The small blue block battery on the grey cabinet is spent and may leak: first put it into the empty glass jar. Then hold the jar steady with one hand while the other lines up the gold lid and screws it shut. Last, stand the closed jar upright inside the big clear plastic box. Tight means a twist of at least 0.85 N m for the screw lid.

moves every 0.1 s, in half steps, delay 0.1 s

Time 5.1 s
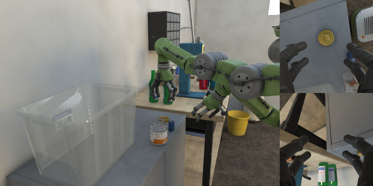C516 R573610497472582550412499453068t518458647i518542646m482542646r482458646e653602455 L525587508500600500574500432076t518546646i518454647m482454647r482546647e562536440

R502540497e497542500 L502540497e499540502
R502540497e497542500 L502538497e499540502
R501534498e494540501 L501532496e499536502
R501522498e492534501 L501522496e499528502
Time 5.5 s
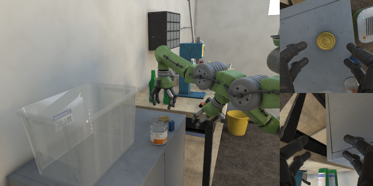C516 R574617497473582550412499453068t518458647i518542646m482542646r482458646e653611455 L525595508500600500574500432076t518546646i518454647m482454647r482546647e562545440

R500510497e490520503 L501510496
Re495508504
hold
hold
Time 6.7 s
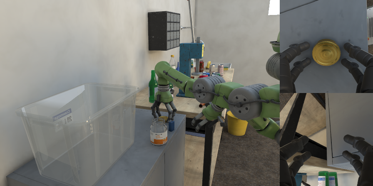C516 R574620497472582550412499453068t518458647i518542646m482542646r482458646e652614456 L526613508500600500574500432066t518541646i518459646m482459646r482541646e562556440

hold
L501500496
hold
hold
Rt500505500i500495500m500495500r500505500 L500500497t500495500i500505500m500505500r500495500
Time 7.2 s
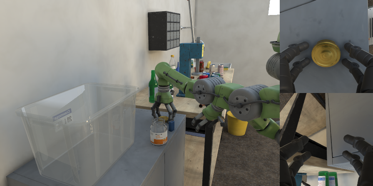C516 R574620497473582550412499453068t518458647i518542646m482542646r482458646e652614456 L526613508500600500574500432067t518542646i518458646m482458646r482541646e562556440

L498502496
Rt500505500i500495500m500495500r500505500 Lt500495500i500505500m500505500r500495500
Rt500505500i500495500m500495500r500505500 Lt500495500i500505500m500505500r500495500
Rt500501500i500499500m500499500r500501500 Lt500495500i500505500m500505500r500495500
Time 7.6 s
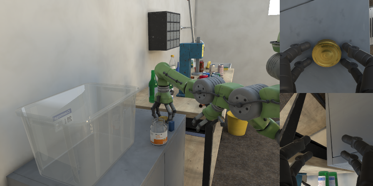C516 R574620497472582550412499453056t518464647i518536646m482536646r482464646e652614456 L525613508500600500574500432056t518535646i518464647m482463646r482537646e562556440

Rt500507499i500490499m500490499r500510499 Lt500495500i500505500m500505500r500495500
Rt500502500i500498500m500498500r500502500 Lt500495500i500505500m500505500r500495500
Rt500507499i500490499m500490499r500510499 Lt500495500i500505500m500505500r500495500
Rt500499500i500502500m500502500r500498500 Lt500501500i500501500m500501500r500495500
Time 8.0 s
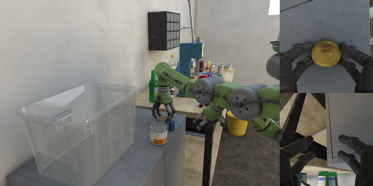C516 R574620497472582550412499453047t518468646i518531646m482531646r482469646e652614455 L525613508500600500574500432048t518531647i518467647m482467647r482533647e562556440

Lt500501500r500499500
Ri500504501m500504501r500496501 Lt500490497i500514497m500514497r500487497
Lt500479494i500528492m500528492r500473492
Lt500473490i500537485m500537485r500463485
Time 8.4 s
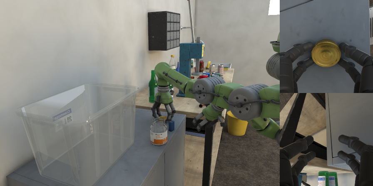C516 R574620497472582550412499453049t518468646i518532647m482532647r482468647e652614455 L525613508500600500574500432044t519529646i518469646m482469646r482530646e562556440

L501494496m500536486r500464486
L499466494502500501500t500475491i500536486
R498496496 L495432491505500504500
R484486488492494504500 L483408482511500509500
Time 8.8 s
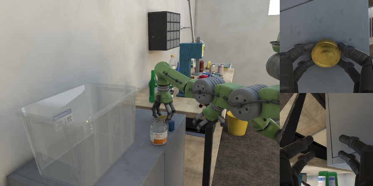C516 R574620497473582550412499453049t518468646i518532647m482532647r482468647e652614456 L525609508499600501574501432042t519528646i518470646m482470646r482530646e562555439

R467472477482488507500 L470398474519500515500
R453458469478484508500 L459398465524502518500
R443450463477482510500 L454402462526502522500
R436446458481482511500 L451404459529500525500
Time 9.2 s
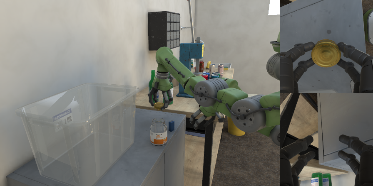C516 R565613492465586537417489446049t518468646i518532647m482532647r482468647e642609457 L517588503488598516572519433042t519528646i518470646m482470646r482530646e561558432

R432444454488482509500 L449406461529500525500
R428442452498484506500 L449406461530500523500
R427440451507486501500 L449406461528500522500
R428442452518490496500 L449410455525498520500
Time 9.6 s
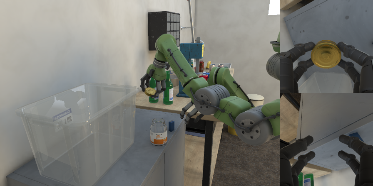C516 R550602483457586527424482437049t518468646i518532647m482532647r482468647e628601459 L506568496471589537566546441042t520528646i518470646m482470646r482529646e558562424

R433446453525494494500 L446416448519492515500
R445456460525496494500 L443426436512484504500
R461466469519496495500 L442434427505478494500
R481482482512498497500 L445440421499472489500
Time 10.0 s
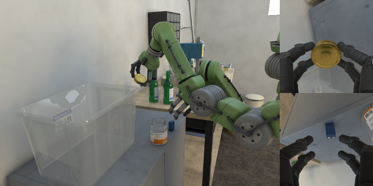C516 R537591474460583539427496432049t518468646i518532647m482532647r482468647e614594454 L493551484462581544567557452042t520528646i518470646m482470646r482529646e551556419

L444446419495468486500
R503500500 L446448420495468486500
L446450423497468488500
L455458434496474489500
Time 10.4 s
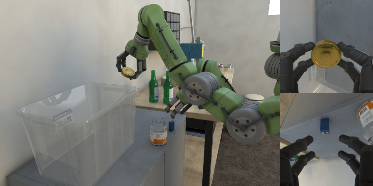C516 R535590473461582542427500432049t518468646i518532647m482532647r482468647e613594453 L479538465462586533583548470042t520528646i518470646m482470646r482529646e544541413

Re497502500 L466468449496480492500t498476492i501535486m501536486r501466487e491442475
L484482472498488496500i501535486m501536486r501466487
L497492490i501535486m501535486r501466486
Li501535486m501535486r501466486
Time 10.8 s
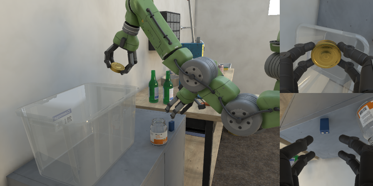C516 R535590473461582542427499432049t518468646i518532647m482532647r482468647e613594453 L474534458463589528587544478042t520528646i518470646m482470646r482529646e543533409

L504498501500500503500i501535486m501535486r501466486
L503500500i502535486m502535486r502466486
Li502535486m502536486r502466486
Li502535486m502536486r502466487
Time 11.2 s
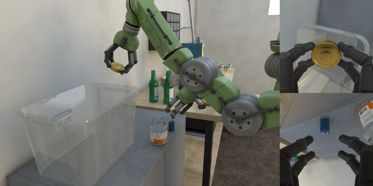C516 R535590473461582542427499432049t518468646i518532647m482532647r482468647e613594453 L474534458462588528587545478042t520528646i518470646m482470646r482529646e543534409

Li502535486m502536486r502466487
R503498500 L504498501i502535486m502535486r502466487
Li502535486m502535486r502466486
Li502535486m502536486r502466486
Li502535486m502536486r502466487
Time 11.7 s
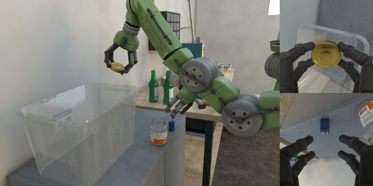C516 R535590473461582542427499432049t518468646i518532647m482532647r482468647e613594453 L475534459462588528587545478042t520528646i518470646m482470646r482529646e543534409

R503498500 Li502535486m502536486r502466487
Li502535486m502536486r502466487
R499508507499496502500 Li502535486m502536486r502466487
R492526519499488502500e507520513 Li502535486m502536486r502466487
R485540526499486502500 Li502535486m502536486r502466487
R483548525499490502500 Li502535486m502536486r502466487
